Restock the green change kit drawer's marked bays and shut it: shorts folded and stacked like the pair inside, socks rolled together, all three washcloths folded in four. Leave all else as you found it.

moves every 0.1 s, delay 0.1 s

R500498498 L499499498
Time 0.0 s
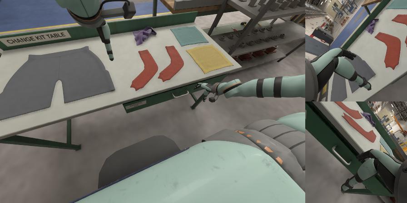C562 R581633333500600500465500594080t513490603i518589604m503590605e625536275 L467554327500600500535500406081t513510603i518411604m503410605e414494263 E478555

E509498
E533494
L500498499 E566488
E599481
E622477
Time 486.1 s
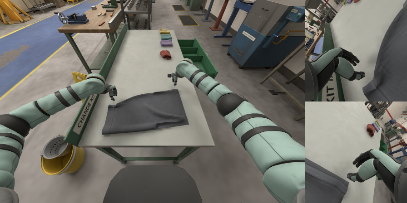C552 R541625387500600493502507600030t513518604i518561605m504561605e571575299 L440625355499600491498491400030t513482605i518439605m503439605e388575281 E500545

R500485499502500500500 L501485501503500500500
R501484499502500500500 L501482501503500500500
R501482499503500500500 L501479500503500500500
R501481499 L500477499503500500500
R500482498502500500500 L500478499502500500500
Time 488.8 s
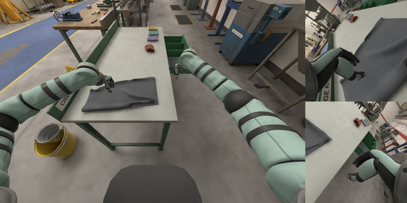C552 R541611388500600500502500600030t513518604i518561605m504561605e574572301 L440608357499600500498500400030t513482605i518439605m503439605e383568283 E500545

B486483500
B494493501
B499497503
B500494506
B500488512
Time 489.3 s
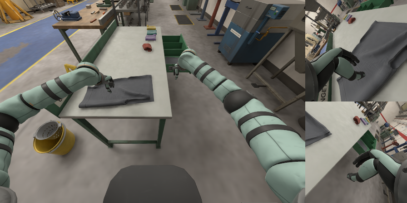C552 R541611388500600500502500600030t513518604i518561605m504561605e576572299 L440608357500600500498500400030t513482605i518439605m503439605e386568281 E500545

B500483517
B500478522
B500472527
B500468532
B501464537
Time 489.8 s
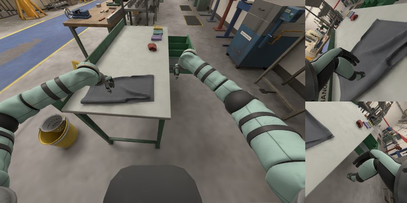C552 R542611388500600500502500600030t513518604i518561605m504561605e576572298 L440608356500600500498500400030t513482605i518439605m503439605e385568283 E500545

B501459541
B501455545
B501451549
B501447553
B501443556
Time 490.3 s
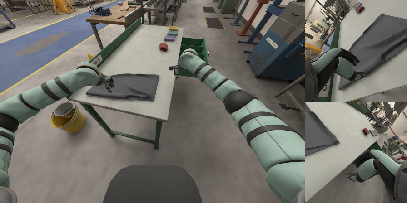C552 R542611388500600500502500600030t513518604i518561605m504561605e576572298 L440608356500600500498500400030t513482605i518439605m503439605e384568284 E500545

B501440559
B502438562
B502436565
B502433567
B503431568
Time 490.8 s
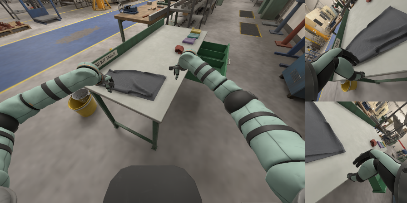C552 R542611388500600500502500600030t513518604i518561605m504561605e575572297 L440608356500600500498500400030t513482605i518439605m503439605e384568285 E500545

B503430570
B503429571
B503428572
B503427573
B503427573
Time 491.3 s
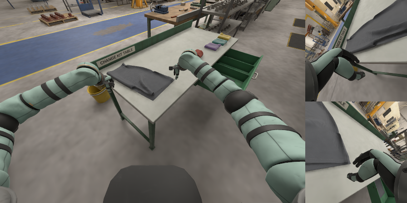C552 R541611388500600500502500600030t513518604i518561605m504561605e575572297 L440608357500600500498500400030t513482605i518439605m503439605e384568285 E500545

B503428572
B503429571
B502430570
B502432568
B502433566
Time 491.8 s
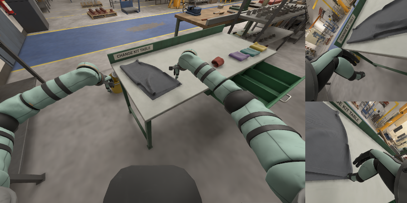C552 R541611388500600500502500600030t513518604i518561605m504561605e575572298 L440608357500600500498500400030t513482605i518439605m503439605e383568285 E500545

B502435564
B502438562
B502440560
B502444556
B501447552
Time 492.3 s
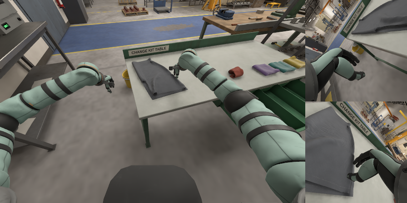C552 R541611388500600500502500600030t513518604i518561605m504561605e575572298 L440608356500600500498500400030t513482605i518439605m503439605e384568284 E500545

R499498499 B501451548
B501455545
B501460541
B500464537
B500469531
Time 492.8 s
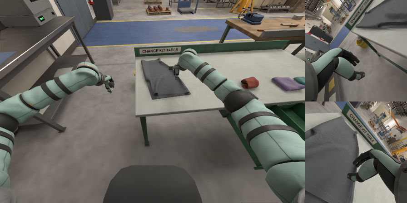C552 R541611388500600500502500600030t513518604i518561605m504561605e575572298 L440608356500600500498500400030t513482605i518439605m503439605e384568283 E500545

B500473526
B500478522
B500483517
B500488512
B500493507
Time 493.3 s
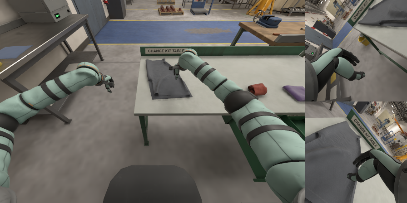C552 R541611388500600500502500600030t513518604i518561605m504561605e576572299 L440608356500600500498500400030t513482605i518439605m503439605e384568281 E500545

B502497502
B509496500
B521490500
B533483500
B543478499
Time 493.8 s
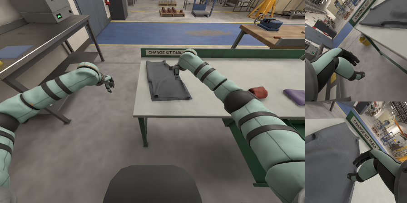C552 R542610389501600501502499600030t513518604i518561605m504561605e577572300 L441608358500600501498501400030t513482605i518439605m503439605e387569282 E500545

B549475499
B553474500
B553474500
B549475500
B543478500
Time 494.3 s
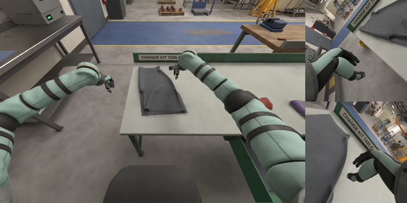C553 R541611388500600500502500600030t513518604i518561605m504561605e575572295 L440608356500600500498500400030t513482605i518439605m503439605e384568277 E500545

B535482500
B524488499
B511494499
hold
hold
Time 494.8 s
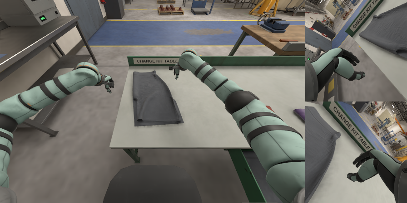C553 R541611387500600500502500600030t513518604i518561605m504561605e576572297 L440608355499600500498500400030t513482605i518439605m503439605e384568278 E500545

hold
hold
hold
hold
hold
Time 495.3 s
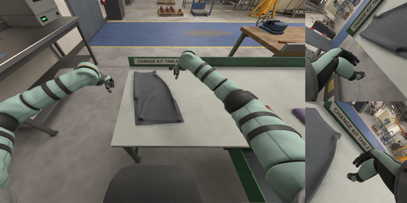C553 R541611388500600500502500600030t513518604i518561605m504561605e576572299 L440608356500600500498500400030t513482605i518439605m503439605e385568281 E500545

hold
hold
R499499497t500498500i500501500m500501500 L503499500t500501500i500499500m500499500
R498500496t500493500i500507500m500507500 L507501502t500507500i500493500m500493500
R496502494500499500500t500487500i500512500m500512500 L511502503500499500500t500512500i500487500m500488500
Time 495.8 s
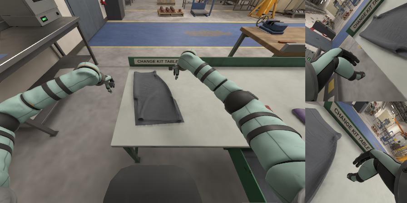C552 R541611388500600500502500600031t513517604i518561605m504561605e577572299 L441608357500600500498500400031t513482605i518439605m503439605e386568281 E500545

R494502491t500484500i500516500m500516500 L515503504t500517500i500484500m500484500
R492503488501499500500 L520504504501499500500
R491504486501499500500 L522505505
R490504486501498501500 L523506506501499500500
R490504487 L523506506501498500500t500501500
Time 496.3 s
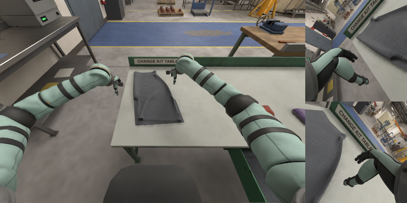C552 R536613382500600501500499600064t513501605i518578605m504578605e578575297 L451611359500600501500501400065t512500605i518422605m503422605e392572286 E500545

R490504487500499500500 L523506506501498500500
R490504487500499500500 L523505506501499500500
R490504487501498500500 L522505506502499500500
R490504487 L522506506501498500500
R490504487500499500500 L523506506501498500500
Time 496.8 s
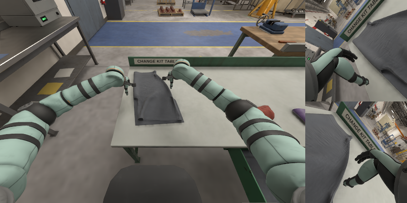C552 R530616376500600503497497600065t513500604i518578605m504578605e580579295 L463616363500600502503502400066t512500605i518422605m503422605e403576292 E500545

R490504487500498500500 L523505506
R491503488 L520505505501499500500
R492503490 L517504504
R494502492501499500500 L512502502
R497500495 L507500501
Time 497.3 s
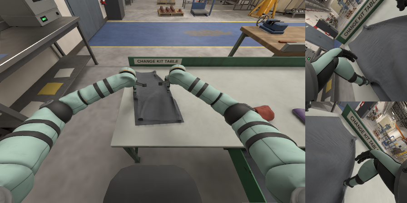C552 R525619370500600503495497600065t513500604i518578605m504578605e580583293 L474619367500600503505503400066t512500605i518422605m503422605e414578297 E500545

R499499497 L503499500
hold
hold
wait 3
R499498499
hold
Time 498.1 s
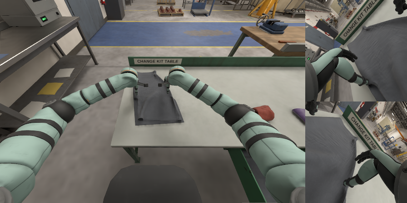C552 R525620370500600504494496600065t513500604i518578605m504578605e580584293 L475620367500600503505503400066t512500605i518422605m503422605e416579297 E500545

hold
R500498499
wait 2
R500500499 L500500500
R501502500 L499502500
R501506501 L499506501
R502509501 L499509502
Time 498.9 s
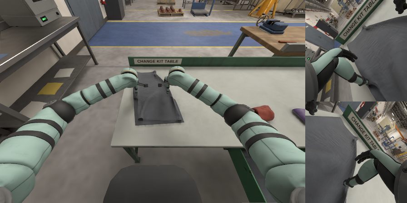C552 R525621370500600504494496600065t513500604i518578605m504578605e580584293 L475621368500600503505503400066t512500605i518422605m503422605e416579297 E500545

R502511501 L499511502
R501513501 L499513501501499500500
R501514500 L499514500
R500514499 L499514499
R500512499 L500512499
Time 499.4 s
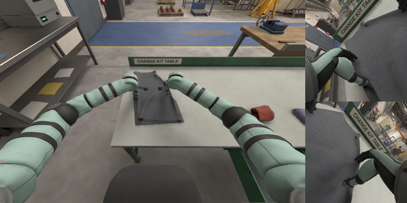C552 R525629371500600504494496600065t513500604i518578605m504578605e578586292 L474629369500600504506504400066t512500605i518422605m503422605e418582296 E500545

R500510498 L500510499
R500507498 L500507499
R500504499 L500503499
L500501499
hold
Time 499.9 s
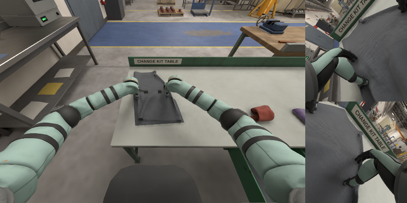C552 R525633371500600504494496600066t513500604i518578605m504579605e577588291 L475633369500600504506504400066t512500605i518422605m503422605e419584295 E500545

L500500499
Lt501499500
hold
R500501499
L500501499
Lm501499501
L500501499
Lt502500500
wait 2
Rt501503500i500496500m500497499 Lt501497500i500503500m499502500
Rt500506500i500494500m500495500 Lt501494500i500506500m499504499
R501501499i500494500m500495500 Lt500494500
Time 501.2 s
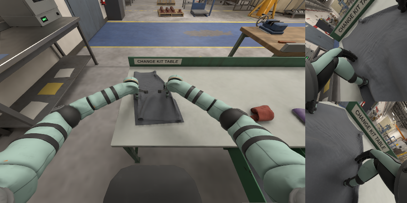C552 R525633372500600503494497600064t512500604i518577605m504577605e577588292 L475633369500600504506504400065t512500604i518423605m504421606e419585296 E500545

Rt500507500i500494500m500495500 Lt500494500i500506500m500505500
Ri500494500m500495500 Lt500494500i500506500m500505500
Rt500507500i500494500m500495500 Lt500494500i500506500m500505500
Ri500495500m500495500 Lt500494500i500505500m500505500
Rt500507500i500495500m500495500 Lt501494500i500505500m500505500
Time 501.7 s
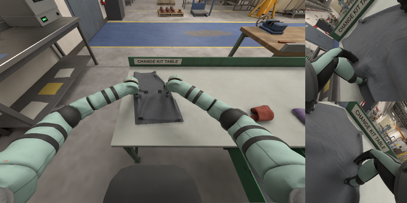C552 R525633372500600503494497600052t512505604i518568605m504571605e577588292 L475633369500600504506504400053t512495604i518432605m504427605e419585296 E500545

Ri500495500m500495500 Lt501494500i500505500m500505500
Rt501506500i500495500m500495500 Lt501494500i500505500m500505500
Rt501507500i500495500m500495500 Lt500494500i500505500m500505500
Ri500495500m500495500 Li500505500m500505500
Ri500495500m500495500 Lt500495500i500505500m500505500
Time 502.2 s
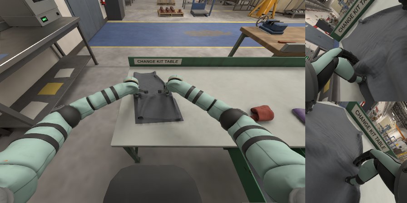C552 R525633372500600504494496600041t512509604i518562605m504564605e577588292 L475633369500600504506504400042t512490604i518438605m504432605e419585296 E500545

Rt500506501i500495500m500495500 Lt500495500i500505500m500505500
Ri500495500m500495500 Li500505500m500505500
Rt500505500i500495500m500495500 Lt500495500i500505500m500505500
Rt500506500i500495500m500495500 Lt500495500i500506500m500505500
Rt500506500i500494500m500495500 Li500506500m500505500
